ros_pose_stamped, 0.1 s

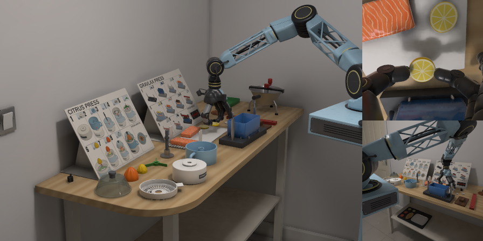R 789 60 57, 0 0 -100, 8 -100 0, 39, tips 0 -33 158, 30 103 172, 0 29 160, -30 103 172. Base. Camera -857 1964 813, 67 -68 -28, -71 -70 0
pose: {position: {x: 0.7895, y: 0.0604, z: 0.0572}, orientation: {x: -0.999, y: -0.039, z: 0.002, w: 0.002}}
gripper: {position: 0.0393}
thumb: {thumb_x: 0.0000, thumb_y: -0.0333, thumb_z: 0.1580}
index: {index_x: 0.0303, index_y: 0.1027, index_z: 0.1721}
middle: {middle_x: 0.0000, middle_y: 0.0293, middle_z: 0.1601}
ring: {ring_x: -0.0303, ring_y: 0.1026, ring_z: 0.1721}
base: {forward: 0.0000, left: 0.0000, turn_left: 0.000}

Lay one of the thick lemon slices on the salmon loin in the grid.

pose: {position: {x: 0.7773, y: 0.1101, z: 0.0661}, orientation: {x: -0.999, y: -0.047, z: 0.002, w: 0.002}}
gripper: {position: 0.0245}
thumb: {thumb_x: 0.0000, thumb_y: -0.0299, thumb_z: 0.1568}
index: {index_x: 0.0303, index_y: 0.1001, index_z: 0.1737}
middle: {middle_x: 0.0000, middle_y: 0.0236, middle_z: 0.1581}
ring: {ring_x: -0.0303, ring_y: 0.1000, ring_z: 0.1737}
